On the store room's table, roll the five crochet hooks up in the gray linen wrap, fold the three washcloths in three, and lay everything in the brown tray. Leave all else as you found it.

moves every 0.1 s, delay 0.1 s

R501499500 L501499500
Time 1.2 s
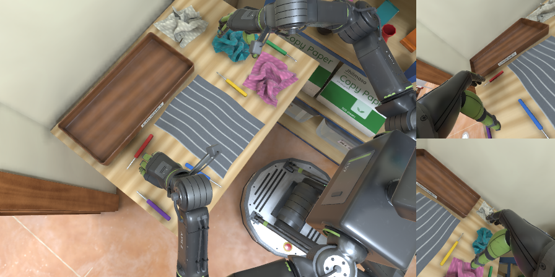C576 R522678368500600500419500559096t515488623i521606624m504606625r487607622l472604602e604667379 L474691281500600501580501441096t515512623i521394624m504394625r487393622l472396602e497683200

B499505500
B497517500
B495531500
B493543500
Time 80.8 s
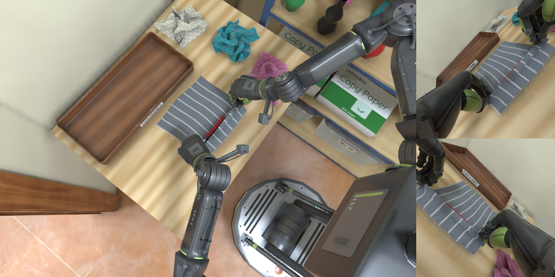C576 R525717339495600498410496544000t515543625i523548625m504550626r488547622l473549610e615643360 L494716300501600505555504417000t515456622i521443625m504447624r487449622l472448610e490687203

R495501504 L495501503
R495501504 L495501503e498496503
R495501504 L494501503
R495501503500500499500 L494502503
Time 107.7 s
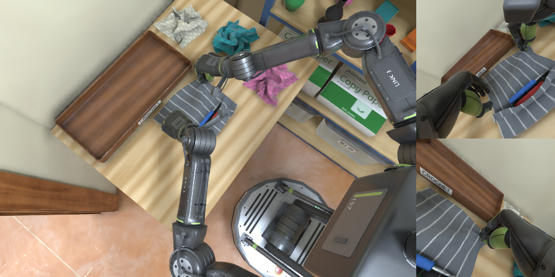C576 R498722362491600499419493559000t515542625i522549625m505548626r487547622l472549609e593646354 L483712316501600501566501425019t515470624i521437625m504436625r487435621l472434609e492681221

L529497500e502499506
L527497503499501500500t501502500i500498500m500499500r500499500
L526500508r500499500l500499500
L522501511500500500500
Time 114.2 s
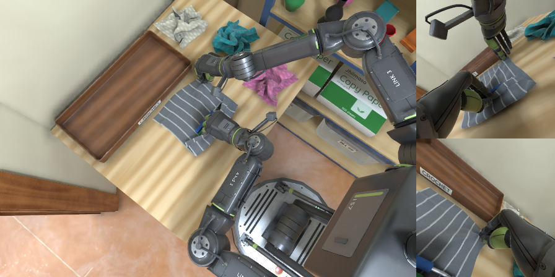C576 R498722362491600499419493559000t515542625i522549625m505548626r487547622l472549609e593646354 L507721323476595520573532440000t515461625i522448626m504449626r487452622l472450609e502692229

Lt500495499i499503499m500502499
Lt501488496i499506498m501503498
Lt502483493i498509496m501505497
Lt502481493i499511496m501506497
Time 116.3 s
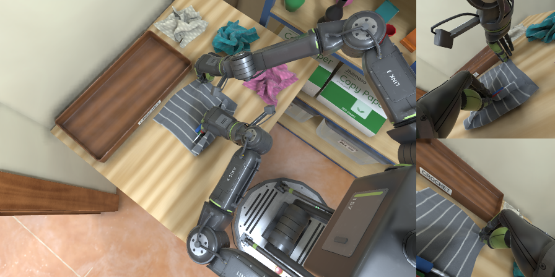C576 R498722362491600499419493559000t515542625i522549625m505548626r487547622l472549609e593646354 L506716324482597515575524438000t515461625i523451625m504451626r487453622l472451609e501689231

L499495500497500496500
hold
L500498499500500499500
hold
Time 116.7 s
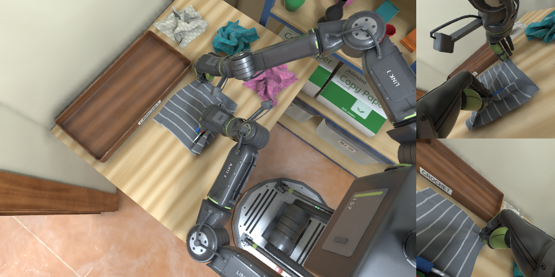C576 R498722362491600499419493559000t515542625i522549625m505548626r487547622l472549609e593646354 L506715324486598511576518438000t515461625i523451625m504451626r487453622l472451609e501687233

hold
hold
hold
hold
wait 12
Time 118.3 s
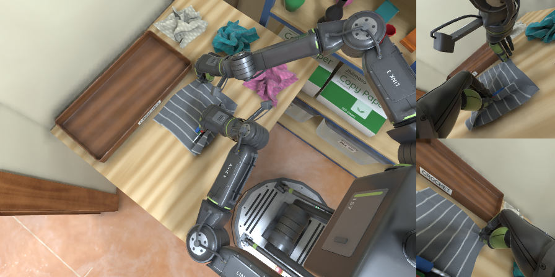C576 R498722362491600499419493559000t515542625i522549625m505548626r487547622l472549609e593646354 L506715324487598511576518438000t515461625i523451625m504451626r487453622l472451609e501687232

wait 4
L500497499
L499495500499500499500
L498494500499501499500
L497494501
L496494501499501499500
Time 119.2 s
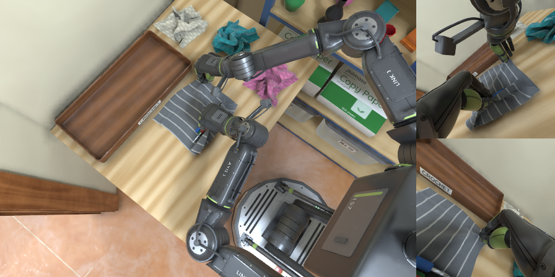C576 R498722362491600499419493559000t515542625i522549625m505548626r487547622l472549609e593646354 L505714324488599510576516437000t515461625i523451625m504451626r487453622l472451609e501686233

L496493501499501498500e497492503
L496493502499501498500
L495493503499501498500
L494494504498501498500
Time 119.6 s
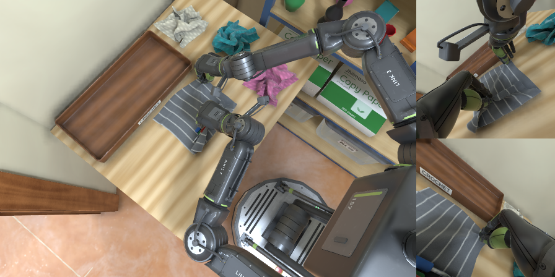C576 R498722362491600499419493559000t515542625i522549625m505548626r487547622l472549609e593646354 L503711326490599509575513436000t515460625i523451625m504451626r487453622l472451609e500683234

L493496504498502498500
L493498504499502498500
L492500504499502499500
L492502504499502499500
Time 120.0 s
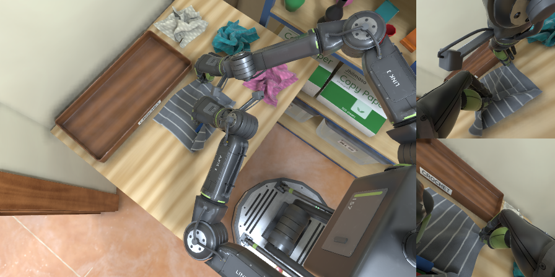C576 R498722362491600499419493559000t515542625i522549625m505548626r487547622l472549609e593646354 L501710328493600506574510434000t515460625i523451625m504451626r487453622l472451609e500682235

L492503504499502499500
L493504504499502498500
L494504503499502498500
L494505503499502499500
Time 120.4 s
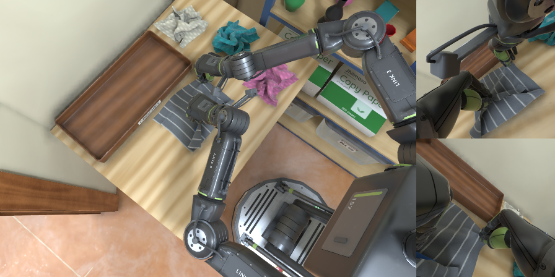C576 R498722362491600499419493559000t515542625i522549625m505548626r487547622l472549609e593646354 L497712330495600504572506431000t515460625i523451625m504451626r487453622l472451609e500681236

L495506503499502499500
L496506502499502499500
L497506501499501498500
L497506501499501499500
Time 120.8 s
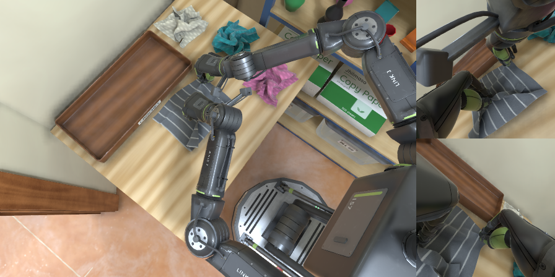C576 R498722362491600499419493559000t515542625i522549625m505548626r487547622l472549609e593646354 L495715332498600502570503429000t515460625i523451625m504451626r487453622l472451609e501681237

L498506500499501499500
L498506500
L499505500
L499503499500501499500
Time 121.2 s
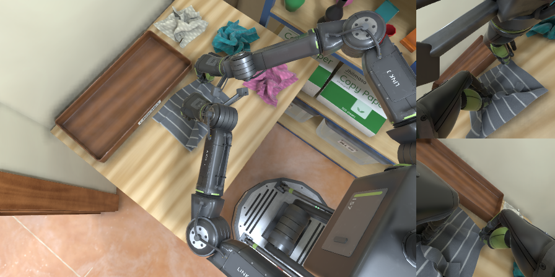C576 R498722362491600499419493559000t515542625i522549625m505548626r487547622l472549609e593646354 L494718332499600501570501428000t515460625i523451625m504451626r487453622l472451609e502682238

L499502499499501499500
L499501499
hold
hold
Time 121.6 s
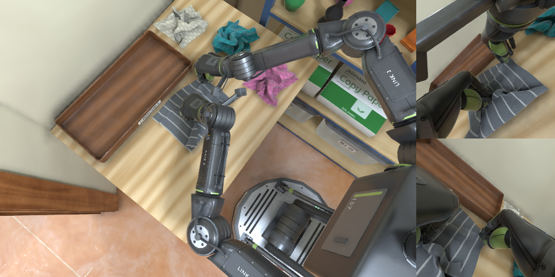C576 R498722362491600499419493559000t515542625i522549625m505548626r487547622l472549609e593646354 L494720333500600500569500428000t515460625i523451625m504451626r487453622l472451609e502682238

hold
hold
hold
hold
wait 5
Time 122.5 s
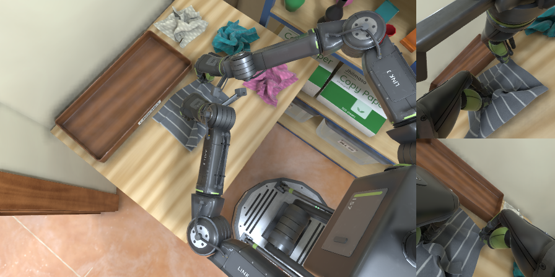C576 R498722362491600499419493559000t515542625i522549625m505548626r487547622l472549609e593646354 L494720333500600500569500428000t515460625i523451625m504451626r487453622l472451609e502682238

hold
hold
hold
hold
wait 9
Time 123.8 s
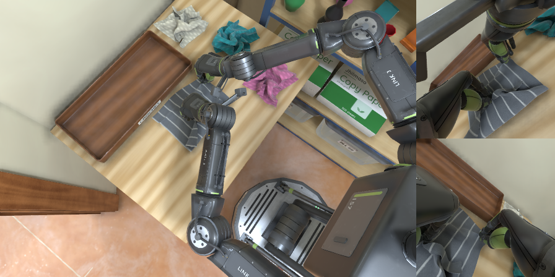C576 R498722362491600499419493559000t515542625i522549625m505548626r487547622l472549609e593646354 L494720333500600500569500428000t515460625i523451625m504451626r487453622l472451609e502682238

hold
hold
hold
hold
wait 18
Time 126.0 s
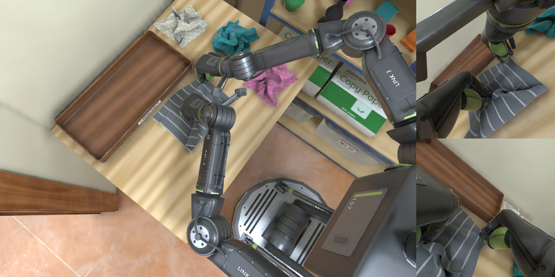C576 R498722362491600499419493559000t515542625i522549625m505548626r487547622l472549609e593646354 L494720333500600500569500428000t515460625i523451625m504451626r487453622l472451609e502682238

hold
hold
hold
hold
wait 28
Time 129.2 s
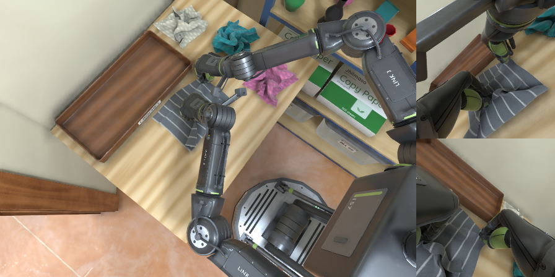C576 R498722362491600499419493559000t515542625i522549625m505548626r487547622l472549609e593646354 L494720333500600500569500428000t515460625i523451625m504451626r487453622l472451609e502682238

hold
hold
hold
hold
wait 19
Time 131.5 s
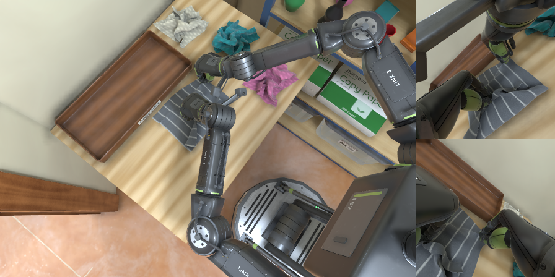C576 R498722362491600499419493559000t515542625i522549625m505548626r487547622l472549609e593646354 L494720333500600500569500428000t515460625i523451625m504451626r487453622l472451609e502682238

hold
hold
hold
hold
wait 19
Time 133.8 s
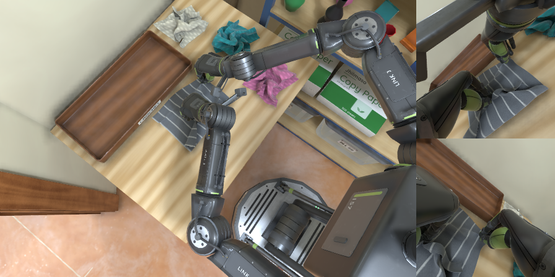C576 R498722362491600499419493559000t515542625i522549625m505548626r487547622l472549609e593646354 L494720333500600500569500428000t515460625i523451625m504451626r487453622l472451609e502682238

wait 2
L500500499
L499502499499500499500
L499504500
L498504501499500499500
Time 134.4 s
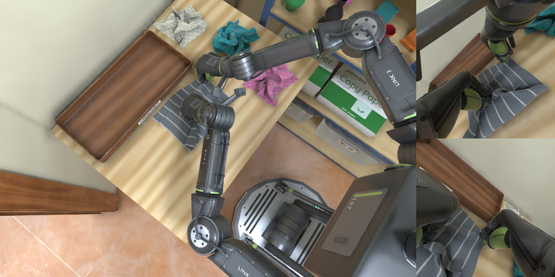C576 R498722362491600499419493559000t515542625i522549625m505548626r487547622l472549609e593646354 L493721333501600499569499428000t515460625i523451625m504451626r487453622l472451609e502682238

L498505500499500499500
L498505500499500498500
L499504500499500498500
L499503500499500499500
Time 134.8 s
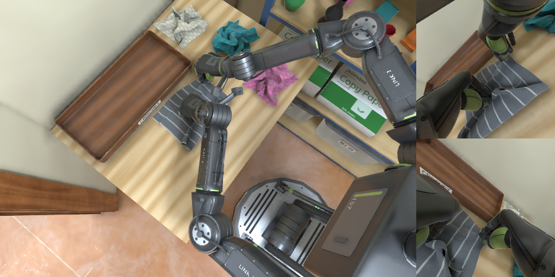C576 R498722362491600499419493559000t515542625i522549625m505548626r487547622l472549609e593646354 L493723333503600497569496428000t515460625i523451625m504451626r487453622l472451609e503682239

hold
hold
hold
hold
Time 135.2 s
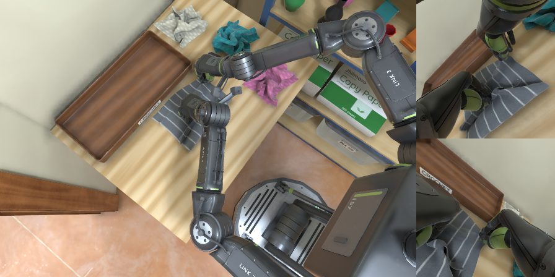C576 R498722362491600499419493559000t515542625i522549625m505548626r487547622l472549609e593646354 L492724334504600497569495428000t515460625i523451625m504451626r487453622l472451609e504682240

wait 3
L499499499t502484494i497507497m500504498l500499500
L498499500t501490497i498502499m500500499r500497500l500496500
L497497502t501505499i499488502m500489500r500490500l499487501
L497496502t501501499i500494501m500494500r500492500l500493500
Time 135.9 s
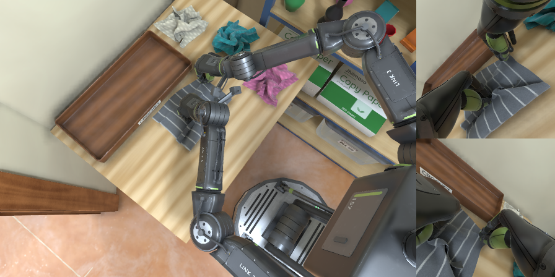C576 R498722362491600499419493559000t515542625i522549625m505548626r487547622l472549609e593646354 L492724334504600496569495428000t514461625i521450625m504450626r487451622l472449609e504682240

L497492502t502511499i500488499m500485499r500486501l500489500
L498490501i500488500m500491500r500491500
L499492500t500507500i500487500r500492500l500493500
Li500494499l500496500
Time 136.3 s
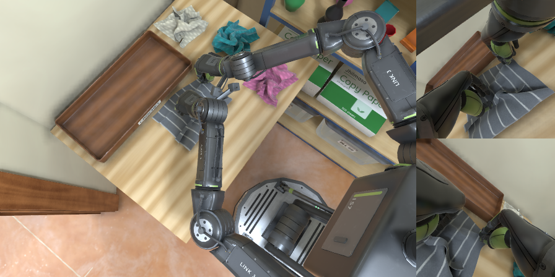C576 R498722362491600499419493559000t515542625i522549625m505548626r487547622l472549609e593646354 L491721335504600497569495428018t515470624i521438626m504436625r487437622l472437609e504680242

Li500499499
hold
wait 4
L499492497
L498486495
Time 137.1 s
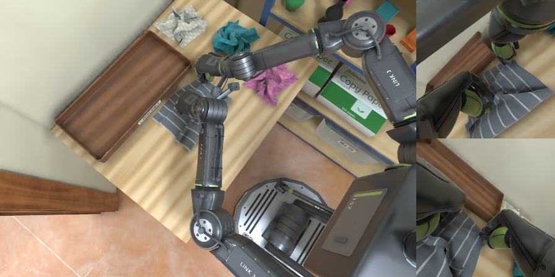C576 R498722362491600499419493559000t515542625i522549625m505548626r487547622l472549609e593646354 L491721335504600497569495428020t515471624i521435625m504436626r487435622l472434609e504680242

L497481491e492491496
L496481487e490492492
L494485480e487497484
L494490474501501501500
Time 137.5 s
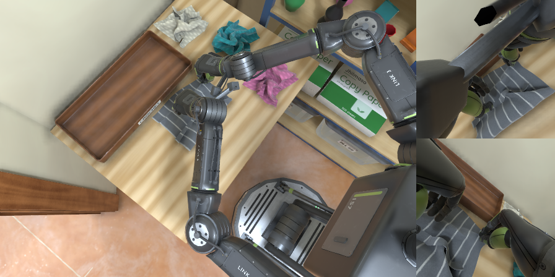C576 R498722362491600499419493559000t515542625i522549625m505548626r487547622l472549609e593646354 L489714331503600497569495428020t515471624i521435625m504436626r487435622l472434609e499677237

L494494470
L495496470501501501500
L496498471501501501500
L496498474501502501500
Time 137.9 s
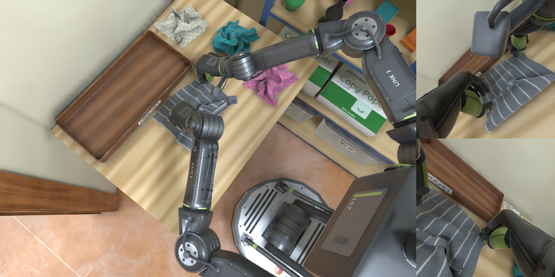C576 R498722362491600499419493559000t515542625i522549625m505548626r487547622l472549609e593646354 L486712319501600498568498427020t515471624i521435625m504436626r487435622l472434609e493680225

L497498478501502501500
L498499482501501501500
L500499490
hold
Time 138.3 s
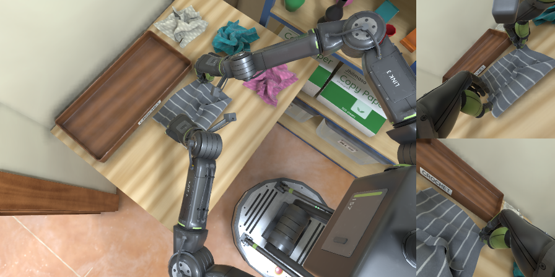C576 R498722362491600499419493559000t515542625i522549625m505548626r487547622l472549609e593646354 L485711312500600500566500425020t515471624i521435625m504436626r487435622l472434609e491682218

hold
L500499499
hold
hold
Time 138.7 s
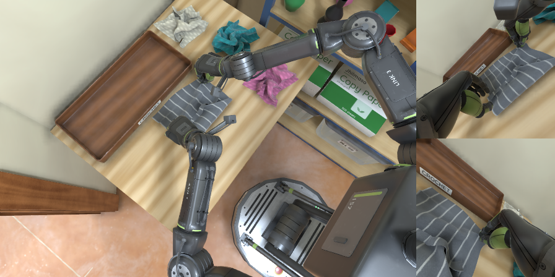C576 R498722362491600499419493559000t515542625i522549625m505548626r487547622l472549609e593646354 L485711311500600500566500425020t515471624i521435625m504436626r487435622l472434609e491682218

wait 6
L497499502501499500500t500501500m500499500l500499500
L492499505501498500500t500502500i500498500m500498500r500498500l500497500
L489499508501497500500
L487499509502497500500t500503500i500497500m500497500r500497500l500497500
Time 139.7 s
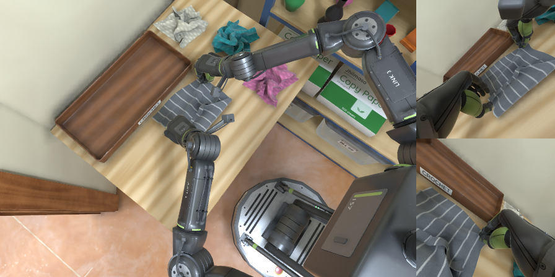C576 R498722362491600499419493559000t515542625i522549625m505548626r487547622l472549609e593646354 L483712312500600501568500426022t515471624i521435625m504435626r487435622l472433609e491682219

L485500510502497500500
L483502511502496500500t500504500i500497500m500496500r500497500l500497500
L482503512502496500500
L482504512502496500500t500504500i500496500m500496500r500496500l500496500e503495511
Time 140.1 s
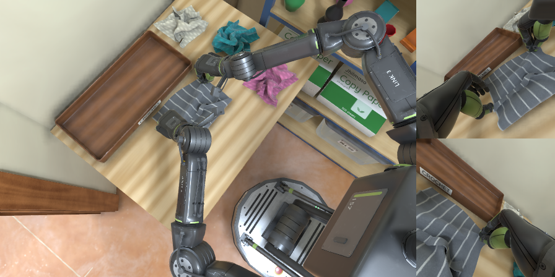C576 R498722362491600499419493559000t515542625i522549625m505548626r487547622l472549609e593646354 L476713318500600503572502430029t515475624i521431625m504431626r487431622l472429609e493681224

L483506511502496501500
R501498499 L485508510501496501500t500503500i500497500m500497500r500497500l500497500
L489511508501496501500
L492512507t501502500i500498500r500498500l501498500
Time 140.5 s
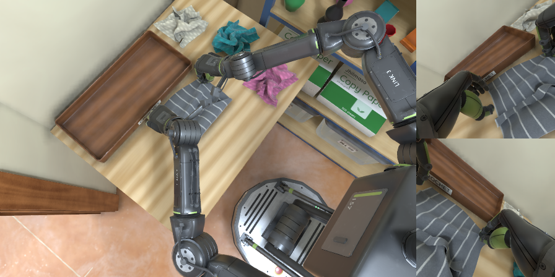C576 R498722362491600499419493559000t515542625i522549625m505548626r487547622l472549609e594646354 L469716323500600505576503435036t514478624i521428625m504427626r487427622l472425609e495680228

L495512504501498500500
L497510502l500499500
L499506500
L500501499500500501500
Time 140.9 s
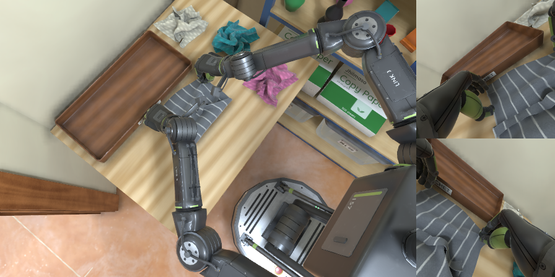C576 R498722362491600499419493559000t515542625i522549625m505548626r487547622l472549609e594646354 L466721325500600505577504437039t515480624i521426625m504426626r487426622l473424609e496681230

hold
hold
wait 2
L500500500
L500502500
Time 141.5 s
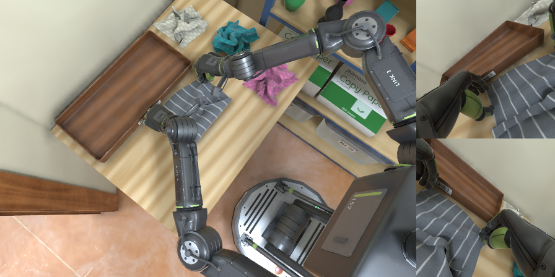C576 R498721362491600499419493559000t515542625i522549625m505548626r487547622l472549609e594646354 L466721325499600505577504437039t515480624i521426625m504426626r487426622l472424610e496681230

L501504501501500499500
L501505501501501499500
L500505501
L499505500
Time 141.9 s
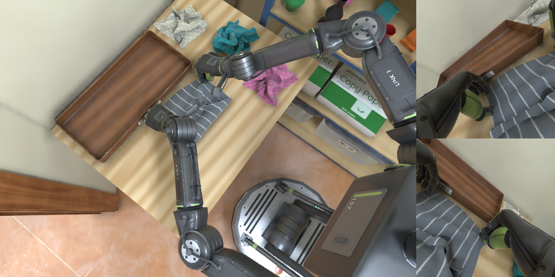C576 R498722362491600499419493559000t515542625i522549625m505548626r487547622l472549609e594646354 L466723326500600506577504436039t515480624i521426625m504426626r487426622l472424610e497682231

L500505501501500499500
L500505501
L500504500501501500500
L500503500
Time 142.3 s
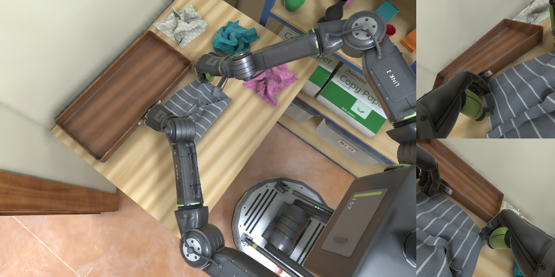C576 R498722362491600499419493559000t515542625i522549625m505548626r487547622l472549609e594646354 L466726327501600507577504436039t515480624i521426625m504426626r487426622l472424610e498683231

hold
hold
hold
hold
hold
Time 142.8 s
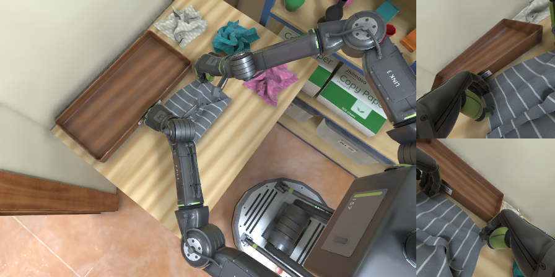C576 R498721362491600499419493559000t515542625i522549625m505548626r487547622l472549609e594646354 L466726327501600507576504435040t515481624i521426625m504426626r487426622l472424610e498683232

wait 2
L501501498t500498500m500501500r500506500l500506500
L502501498t500493499i500503499m500502499
Lt500495500i500505500m500505500r500504500l500504500
L502501497t500496500m500505500r500503500l500503500
Lt500497500m500505500
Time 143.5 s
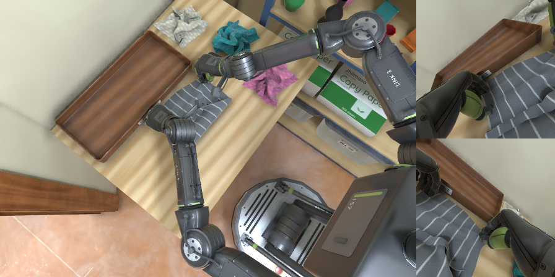C576 R498721362491600499419493559000t515542625i522549625m505548626r487547622l472549609e593646354 L466727327501600507576504435032t515476624i521429625m504429625r487431622l472429610e498683231

L501500497501500500500t500497500i500504500m500505500r500504500l500504500
L501500497i500504500m500504500
L501500497t500497500i500504500m500505500r500505500l501505500
L501500498500500501500t500497500i500504500
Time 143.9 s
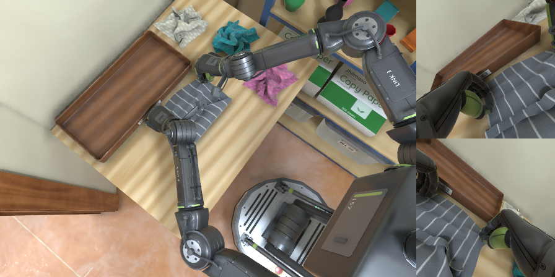C576 R498721362491600499419493559000t515542625i522549625m505548626r487547622l472549609e594646354 L467727327501600508576505435024t515473624i521434625m504435625r487435622l472433610e498684230

L501500498t500497500i500504500m500505500r500505500l500505500
L502500497t500497500i500504500
L501500497501499501500t500502500i500504500m500505500r500505500l500504500
L501500497i500505500
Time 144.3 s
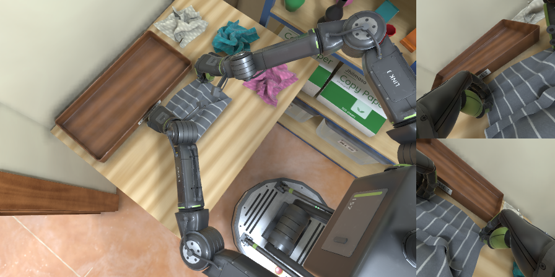C576 R498721362491600499419493559000t515542625i522549625m505548626r487547622l472549609e594646354 L467727326500600508576505435016t515470624i521438625m504440625r487440622l472438610e498684230

Li500505500m500505500r500506500l500506500
L502500498i500505500m500505500r500506499l500506500
L502500498i500505500m500505500r500506499l500506500
Li500505500m500505500r501506500l500506500
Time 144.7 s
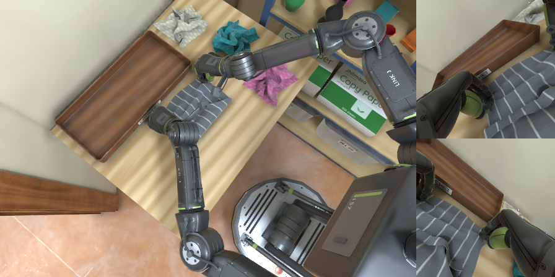C576 R498722362491600499419493559000t515542625i522549625m505548626r487547622l472549609e594646354 L468727326499600509576506436012t515472624i521444625m504446625r487447622l472445610e497685229

Li500505500m500505500r501505500l500506500
Li500505500m500505500
L501501498i500506499r500502500
Lt501492499i500504498m500501499
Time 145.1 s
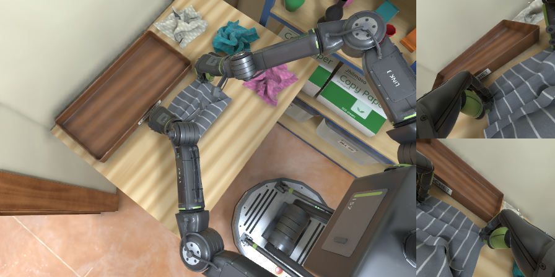C576 R498721362491600499419493559000t515542625i522549625m505548626r487547622l472549609e594646354 L468727326499600509576506436007t515472624i521450626m504453625r488452622l472451610e497685229

Lt501485497i499506497m500502498
Lt502480495i499506497m500503498
Lt501485496
Lt501486496i499507498m501503499
